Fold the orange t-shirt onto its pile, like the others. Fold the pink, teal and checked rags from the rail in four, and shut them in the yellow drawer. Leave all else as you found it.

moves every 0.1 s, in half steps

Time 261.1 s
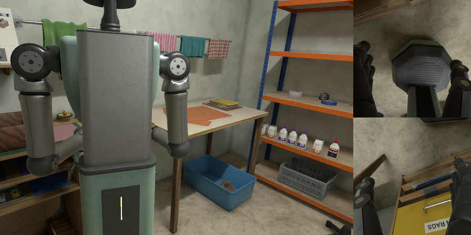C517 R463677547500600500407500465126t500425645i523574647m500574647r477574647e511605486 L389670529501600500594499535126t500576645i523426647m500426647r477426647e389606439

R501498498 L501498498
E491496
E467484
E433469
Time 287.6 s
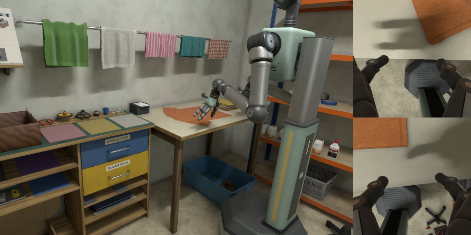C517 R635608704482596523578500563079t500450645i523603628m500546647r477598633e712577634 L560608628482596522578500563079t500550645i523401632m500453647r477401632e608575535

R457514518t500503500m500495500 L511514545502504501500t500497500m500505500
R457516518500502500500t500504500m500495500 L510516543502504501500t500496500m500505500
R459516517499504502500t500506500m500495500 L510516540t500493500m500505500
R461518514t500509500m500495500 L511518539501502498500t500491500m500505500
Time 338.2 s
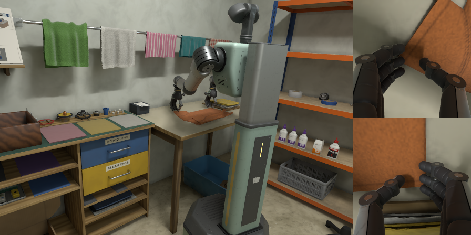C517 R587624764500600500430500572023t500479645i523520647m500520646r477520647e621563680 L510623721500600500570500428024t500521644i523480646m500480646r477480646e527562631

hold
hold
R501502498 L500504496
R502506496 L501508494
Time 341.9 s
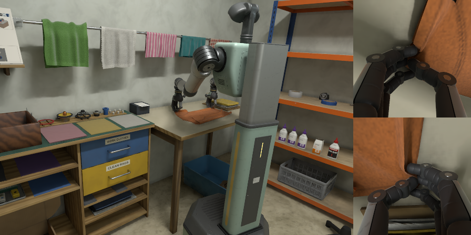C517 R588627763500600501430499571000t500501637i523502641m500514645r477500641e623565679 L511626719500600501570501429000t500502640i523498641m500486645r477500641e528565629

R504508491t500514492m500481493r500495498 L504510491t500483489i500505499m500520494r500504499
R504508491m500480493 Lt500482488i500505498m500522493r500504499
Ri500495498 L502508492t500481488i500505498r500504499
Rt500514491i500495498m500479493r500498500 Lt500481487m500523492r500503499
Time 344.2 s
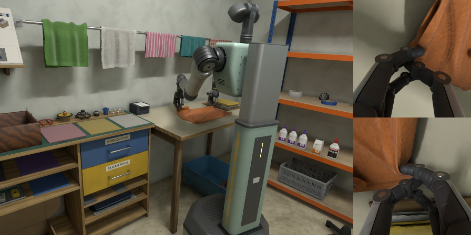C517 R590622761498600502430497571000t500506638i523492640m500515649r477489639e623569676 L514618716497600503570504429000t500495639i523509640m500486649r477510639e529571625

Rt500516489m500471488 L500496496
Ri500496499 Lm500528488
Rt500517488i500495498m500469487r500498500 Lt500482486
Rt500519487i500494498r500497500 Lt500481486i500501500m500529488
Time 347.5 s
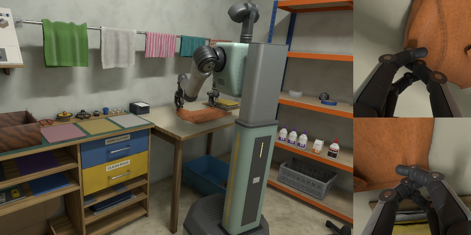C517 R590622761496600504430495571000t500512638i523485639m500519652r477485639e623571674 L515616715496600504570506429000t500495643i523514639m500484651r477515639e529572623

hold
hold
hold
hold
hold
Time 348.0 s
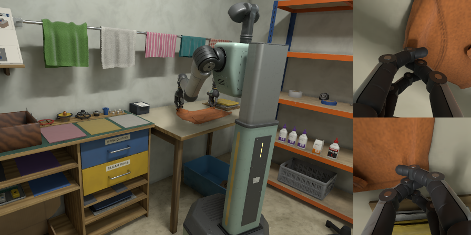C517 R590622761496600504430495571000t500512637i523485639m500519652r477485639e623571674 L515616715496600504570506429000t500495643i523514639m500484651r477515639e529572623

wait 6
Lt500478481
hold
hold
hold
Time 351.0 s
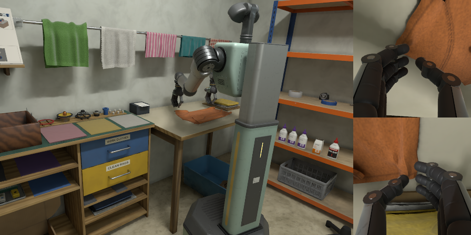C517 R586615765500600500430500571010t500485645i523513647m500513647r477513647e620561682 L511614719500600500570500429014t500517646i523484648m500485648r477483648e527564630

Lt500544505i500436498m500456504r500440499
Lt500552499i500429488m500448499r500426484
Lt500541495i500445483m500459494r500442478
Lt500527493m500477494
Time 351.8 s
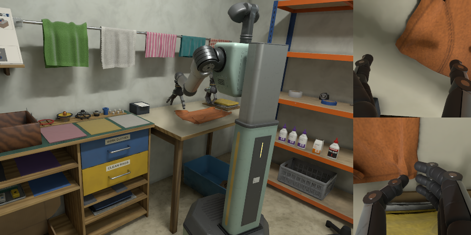C517 R586615765500600500430500571010t500485645i523513647m500513647r477513647e620561682 L511614719500600500570500429126t500575645i523400631m500426647r477398630e527564630

Rt500478506i500523505m500521505r500523505 Li500497497
Rt500460505i500563498m500543504r500563498
Rt500447499i500571488m500552499r500571488 Li500499499
Ri500558482m500541495r500555484
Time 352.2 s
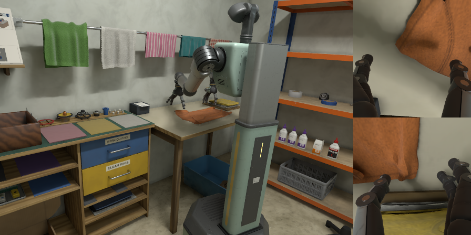C517 R586615765500600500430500571098t500444651i523577645m500560651r477577645e620561682 L511614719500600500570500429126t500575645i523397629m500426646r477398630e527564630

Rt500474494i500534482r500534482
Rt500486495i500517488r500518487
Ri500509493r500510492
Rt500496498m500500499 Lm500501500
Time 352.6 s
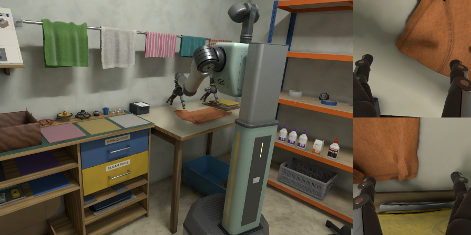C517 R586615765500600500430500571126t500427646i523601631m500573647r477599632e620561682 L511614719500600500570500429126t500575645i523397629m500426646r477398630e527564630

Rt500500499m500499500 Lt500499500m500502501
R501498498t500509503i500499501m500485504r500501499 L499498497t500491503i500503503m500515504r500502502
R501500498t500501500i500500499m500499500r500503498 L498500499t500498500i500500501m500502500r500499500
Rt500503499m500498499 L498502499t500497499m500502499
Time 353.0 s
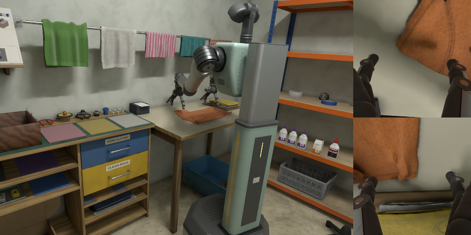C517 R586616765500600500430500571118t500430646i523602630m500566649r477600632e620561682 L511614719500600500570500429119t500571647i523398630m500435649r477398630e527564630

R502500496i500501499m500501498 L500502500t500499499m500499498
R502500496t500503499 L500500500501500498500t500498499m500502499
R502500496t500504499m500497499 L500500500t500497499m500503499
R501500498t500504500m500497500 L498502499t500496499m500504499
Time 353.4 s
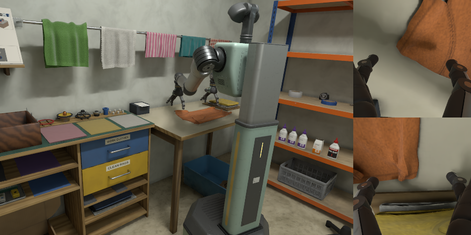C517 R587616765500600500430500571114t500433645i523601631m500565647r477602629e621561682 L511615720500600500570500429115t500568645i523399631m500436647r477398630e527563630

R501502498t500504500m500496500 L498502499500500500500t500496500m500504500
Rt500504500m500496500 L498502499t500496500m500505500
R502500496t500506500m500496500 L501502498t500497500m500505500
R502500496t500503500m500496500 L501502498t500496500m500505500
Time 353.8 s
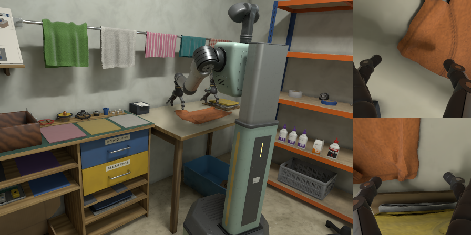C517 R587617765500600500430500571106t500438645i523601631m500561647r477603629e621561682 L511616721500600500570500429106t500564645i523399631m500441647r477398630e527563631

R502500496499500502500t500505500m500496500 L499502497t500494500m500505500
R502500496t500507500m500495500 L498502499t500496500m500505500
R499500497t500509500m500493500 L498502499t500494500m500505500
R499502497t500508500m500495500 L501502498t500493500m500505500
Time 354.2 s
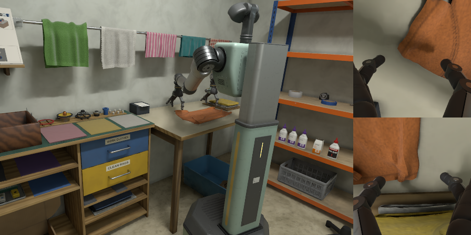C517 R587618766500600500430500571093t500444645i523601631m500555647r477603629e621560682 L511617721500600500570500429095t500559645i523399631m500446646r477398630e527562631

R502500496t500507500m500496500 L499502497t500490500m500505500
R502500496t500506500m500495500 L499502497t500498500m500508500
R502500496t500506500m500492500 L499500497t500503500m500501500
R500502496t500506500m500495500 L501502498t500502499m500502500
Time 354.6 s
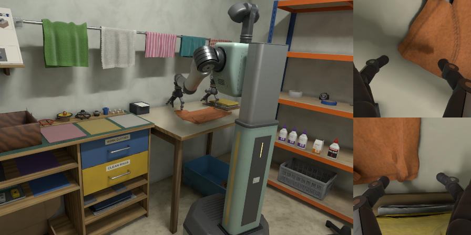C517 R588618766500600500430500571078t500452645i523601631m500548647r477603629e621560682 L511618721500600500570500429085t500555645i523399631m500452646r477398630e527562631

R500502496t500507500m500495500 Lt500497499m500504500
Rt500506500m500495500 L499502497t500492500m500505500
R502500496t500506500 Lt500489500m500505500
R502500496t500506500m500495500 L499502497t500488500m500505500
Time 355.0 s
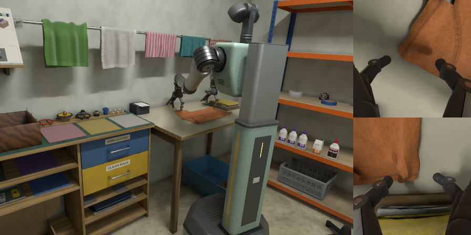C517 R588619766500600500430500571066t500459645i523601631m500543647r477603629e621561682 L511619722500600500570500429073t500547645i523399631m500457646r477398630e527561632

R502502496t500504500m500495500 L499502497m500505500
R501502498t500504500m500495500 L499502497t500493500m500505500
Rt500505500m500495500 L499502497t500496500m500505500
R500500496t500505500m500495500 L499502497t500495500m500505500
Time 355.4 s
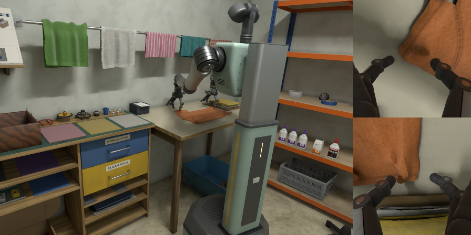C517 R588620766500600500430500571056t500463645i523601631m500537647r477603629e622560682 L510620722500600500570500429060t500540645i523399631m500463646r477398630e527561632

R500502496t500505500m500495500 L500502496t500495500m500505500
R500502496t500506500m500494500 L500502496t500495500m500505500
R502500496t500506500m500495500 L499502497t500495500m500505500
R502502496t500506500m500494500 L499502497t500495500m500505500
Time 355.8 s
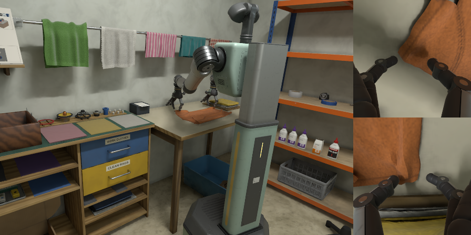C517 R588621766500600500430500571045t500468645i523601631m500532647r477603629e622561682 L510621722500600500570500429050t500535645i523399631m500468647r477398630e527561632

R500502496t500506500m500494500 L499502497t500495500m500505500
R500502496t500506500m500494500 L500502496t500495500m500505500
Rt500506500m500494500 L500502496t500495500m500505500
R501502498t500506500m500494500 L500502496t500495500m500505500
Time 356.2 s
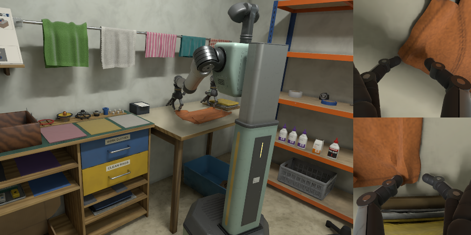C517 R588622766500600500430500571032t500475645i523601631m500525647r477603629e622561682 L510622722500600500570500429039t500530645i523399631m500473647r477398630e527561632

Rm500494500 L499502497t500495500m500505500
R500500496t500506498i500501499m500492498r500499501 L499502497t500495500
R500500496t500502500i500502498m500499500r500501500 Lt500493498i500500499m500510497r500500499
R500500496m500499500 L500500496t500499500i500499499m500501500r500499499
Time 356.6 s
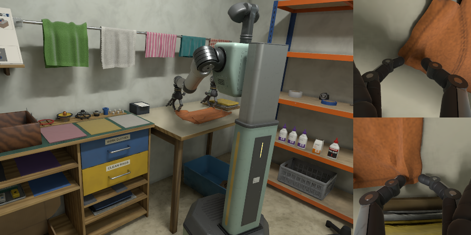C517 R588623766500600500430500571020t500480645i523601631m500518646r477603629e622561682 L510622722500600500570500429027t500524645i523399631m500480646r477399631e527560632

Lt500499500i500497497r500498498
R500498496i500503497 Lr500496496
hold
hold
R500502496 L498502495r500498498
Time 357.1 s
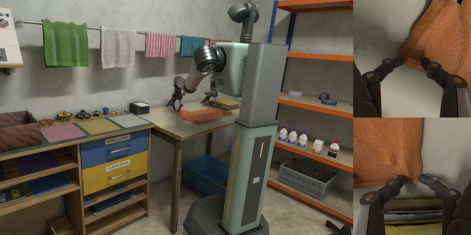C517 R588623766500600500430500571021t500480645i523601631m500518646r477602630e622560682 L510623722500600500570500429027t500524645i523400631m500479646r477400631e527560632

R500506496 L498506495
R500510496 L498508495
R500508496 L499506497
hold
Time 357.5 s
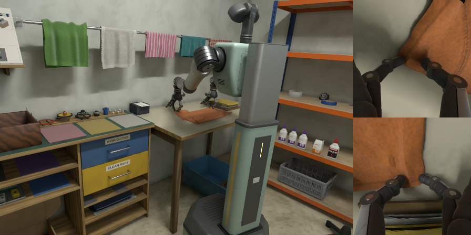C517 R588626766500600500430500571021t500480645i523601631m500518646r477602630e622560682 L510625722500600500570500429027t500523645i523400631m500479646r477401632e527560632

hold
hold
R500498496
hold
R500500496 L500500496
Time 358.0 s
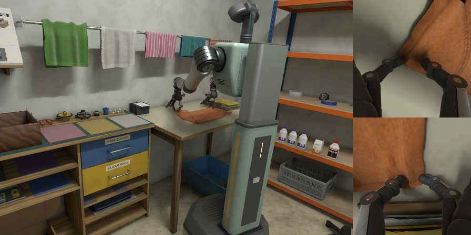C517 R588626766500600500430500571021t500480645i523601631m500518646r477602630e622561682 L510625722500600500570500429027t500523645i523400631m500479646r477401632e527560633

R499502497 L500504496
R500504496 L500504496
R502504496 L500504496
R500506496t500500499 L500506496
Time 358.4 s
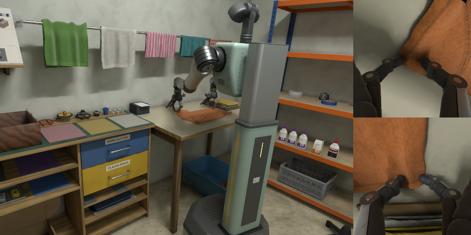C517 R588627766500600500430500571020t500480645i523601631m500518646r477602630e622560683 L510625722500600500570500429027t500523645i523400631m500479646r477401632e527560633

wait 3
Lt500500501m500499501
Rt500499501
hold
Rm500501500
Rt500500501i500502498m500499500r500501499 Lt500498500i500498498m500501500
Rt500502500m500497499 L501506494t500495499m500507498
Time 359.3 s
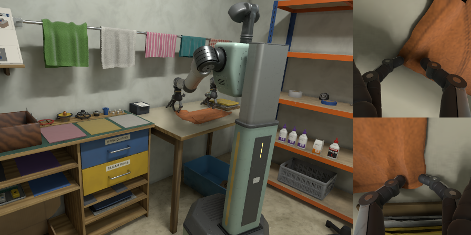C517 R588627766500600500430500572021t500480645i523600631m500518646r477602630e622560683 L510625722500600500570500429026t500523645i523400631m500479647r477401632e527559633

R503506495t500507498i500499500m500489497r500499501 Lt500490497i500501501m500514495r500501500
Rt500511496i500497503m500483493r500495504 L502504492t500487495i500504504m500519493r500504503
R503504495t500512496i500494504m500483493r500493506 Lt500488496i500507505r500506504
R501502494t500509497i500494504m500488495r500493506 L503502495t500491497i500507505m500510497r500504503
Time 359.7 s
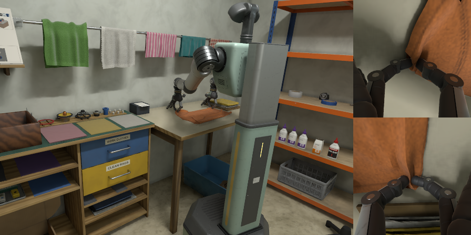C517 R589627766500600500430500572002t500486642i523597634m500506642r477598633e622560683 L511626721501600500570500429003t500514642i523403634m500494641r477406637e527561632

R502502492t500508498i500494504r500494505 L503502495t500493498i500507505r500502501
Ri500493504r500494504 L504504493i500507504m500508498
R504504493i500493504m500490496 Lt500493498i500507504r500499500
Rt500508497i500493504m500489496 L504504493t500493498i500506503m500509497
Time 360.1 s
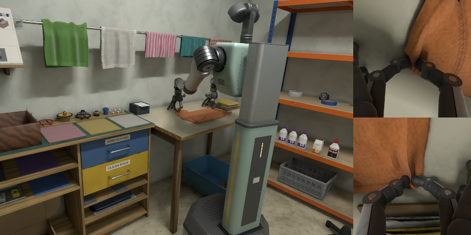C517 R589627765500600500430500571001t500488643i523588640m500507643r477589640e623562682 L511626721500600500570500429000t500512642i523412640m500494642r477414642e528562632

R504506493i500493504 L504504493i500507503m500510496
Ri500493504r500503498 L504506491t500493498i500506503r500501500
R504506491t500508497m500488495 Lt500492498i500506503r500503501
L504506491r500504502
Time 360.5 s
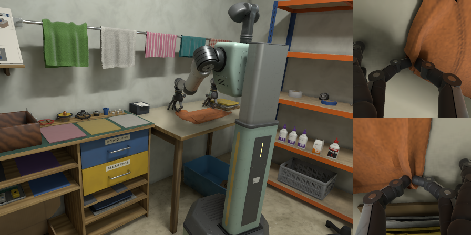C517 R589627765500600500430500571001t500489643i523580644m500507643r477585643e623562681 L512626721500600500570500429000t500511642i523420644m500493643r477413641e528563631

R504506491 Lm500511496r500505503
Ri500499500 Lt500492497m500512495r500506503
L501506494r500504502
Ri500499500
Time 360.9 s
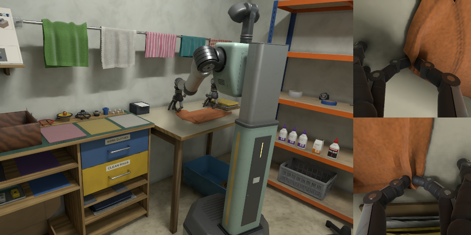C517 R590627764500600500430500571001t500489643i523578645m500507644r477586642e623563681 L512626720500600500570500429000t500510643i523422645m500492643r477419644e528563630

Lr500502501
hold
Lr500502501
Rm500487495
hold
Lr500501500
hold
L501504494
R501500494 L502498492
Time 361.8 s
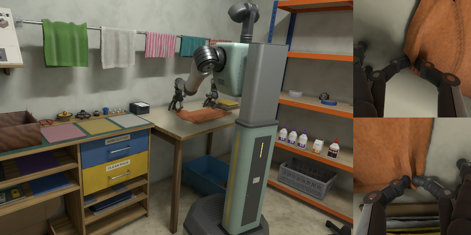C517 R590627764500600500430500571001t500489643i523577645m500507644r477586642e623563681 L512626720500600500570500429000t500511643i523422645m500493643r477422645e528564630

R502494492502500501500 L504490491501500503500
R503486490504500502500t500509497 L507476490503500504500
R505478489504500502500m500487494 L508468488503500504500
R504474491504500502500 L506466487503500504500
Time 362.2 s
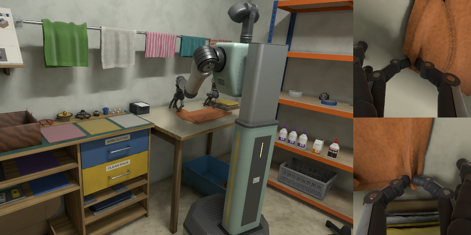C517 R591624763498600502430497571001t500488643i523577645m500507644r477586642e624567678 L514621718498600502570503429000t500511643i523422645m500493643r477422645e529567628

R502478492504500502500t500510496 L505472489m500513495
R500484496m500486493 L504478493502500501500
R500488496 L504484493502500501500
Lt500490496
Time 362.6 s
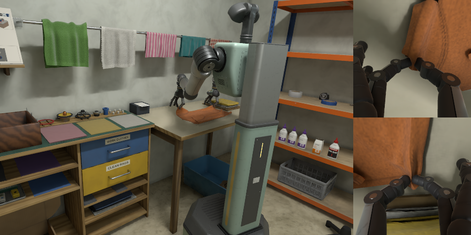C517 R591621763498600503430496571001t500489643i523577645m500507644r477586642e623568677 L514617717497600503570504429000t500511644i523422645m500493644r477422645e529570626

L500496496m500513494
hold
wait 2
R500496496502500501500
Re503490508
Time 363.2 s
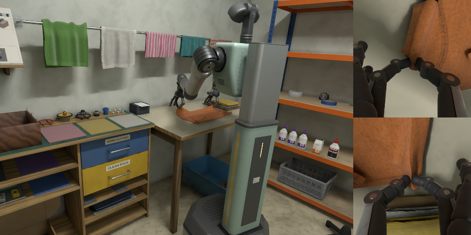C517 R591621762497600504430496571001t500489643i523577645m500507644r477586642e623569677 L514617717497600503570504429000t500511644i523422645m500493644r477422645e529570626

R499498497
Re504480518
R500498496 L502496496501500503500
R503494495503500504500 L506486492503500504500
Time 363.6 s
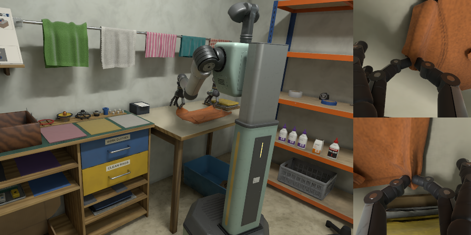C517 R591621763497600504430495571001t500489643i523577645m500507644r477586642e624567678 L515616717496600503570505429000t500511644i523422645m500493644r477422645e529570625

R504492493504500506500 L511476483504500504500
R505490489505500507500 L516468477506500505500
R508490488508500506500 L522466475508500506500
R508490488508500506500 L522468475508500506500
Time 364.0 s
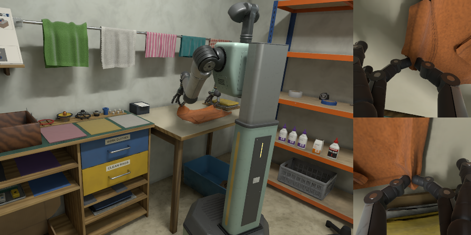C517 R592620761492599508430489571001t500489643i523577645m500507644r477586642e624571674 L518611713492599508570511429000t500511644i523422645m500493644r477422645e529575620

R510490489507500508500 L524470474507500508500
R508492488509500509500 L525474472507500508500
R509492487509500509500 L526476471507502508500
R511492488509502509500 L527480469507500508500
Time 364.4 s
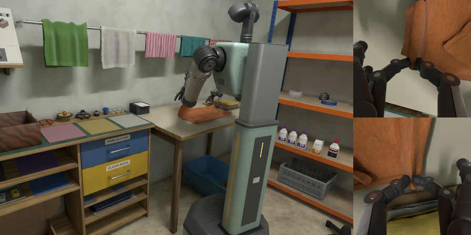C517 R594618759485598515432479570001t500489643i523577645m500507644r477586642e624577668 L524604707485598515568521430000t500511644i523422645m500493644r477422645e527580615

R511492488509500509500 L527482469509500509500
R512494486509500509500e497514483 L530484468510500507500
R513494484509500509500 L530486466510500507500
R513494484509500509500 L530488466509500509500
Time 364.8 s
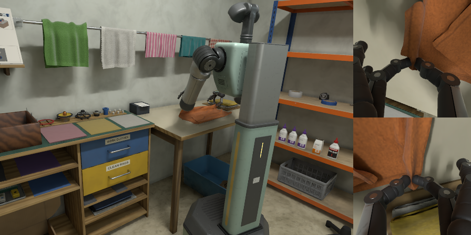C517 R596617757479596521433471568001t500489643i523577645m500507645r477586642e622581663 L530602701480596521567529432000t500511644i523422645m500493644r477422645e524584608

R513496484510500507500 L530492466509500509500
R512498486510500507500 L530500468509500509500
R512502486509500509500 L530506468509500509500
R511506488509500509500 L530514468507500508500
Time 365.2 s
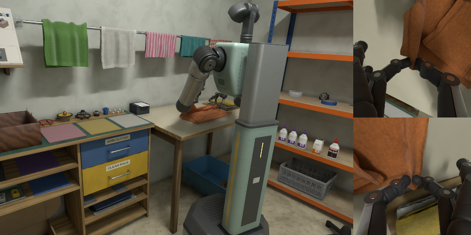C517 R598617754472592528436460566001t500489643i523577645m500507645r477586642e621584657 L537602694472592528564540434000t500511644i523422645m500493644r477422645e519586603

R511508488507500508500 L529520470508500506500
R511506488507500508500 L526522471508500506500
R509508487510500507500 L527526469507500508500
R509508487508502506500 L526526471508500506500
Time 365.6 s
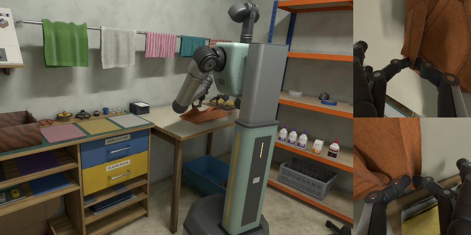C517 R600619752467588534438453563001t500489643i523577645m500507645r477587642e621587651 L543607688467588533562547437000t500511644i523422645m500493644r477422645e513586599

R511508488506502505500 L525526472506502505500
R509506491506500505500m500485493 L522526473504500504500
R507506490506498505500 L522528473504500504500
R507506490506500505500 L522530475504500504500
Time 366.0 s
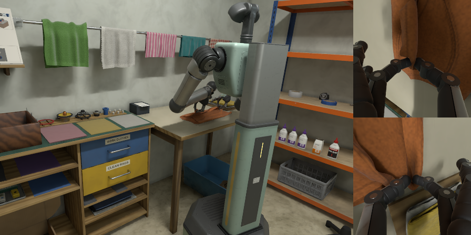C517 R602621750463585538440448561001t500489643i523577645m500507645r477587642e620589647 L548614682463585537559552439000t500511644i523422645m500493644r477422645e508585598

R507506490504500504500 L521528477504500504500
R506506492504500504500 L518528478504500504500
R504506491504500504500 L516528481505500503500
R504504493503500504500 L512522486504500502500t500490496
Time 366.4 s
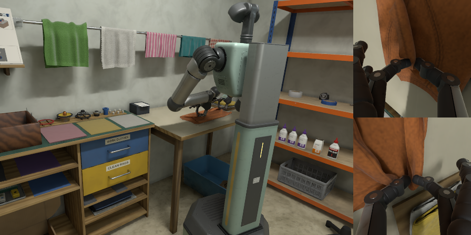C517 R603623749461583540442444559001t500489643i523577645m500507645r477587642e620590644 L551620679461583540558556441000t500511644i523422645m500493644r477422645e505583598

R503502495e511504501 L508514488
R501500498502500501500 L504506493
Lm500514494
hold
hold
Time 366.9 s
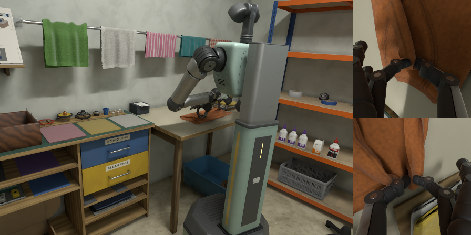C517 R604623749460582541443443559001t500489643i523577645m500507645r477587642e622591644 L552621678461583540558556441000t500511644i523422645m500493644r477422645e505583598

hold
L501500498502500501500t500489495m500515493
L502498501
hold
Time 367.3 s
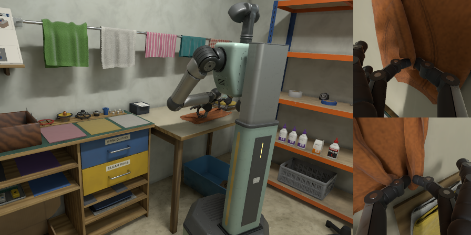C517 R604623749460582541443443559001t500489643i523577645m500507645r477587642e622591644 L552621678460582541557557441000t500511644i523422645m500493645r477422645e504583599

hold
hold
R503498495498500499500 L504500493498500499500
R505498494497500496500r500503498 L508502488m500514493
R505498494496500496500t500507498i500507497m500489496r500504497 L510502489497500496500t500492497i500493497m500510496r500494497
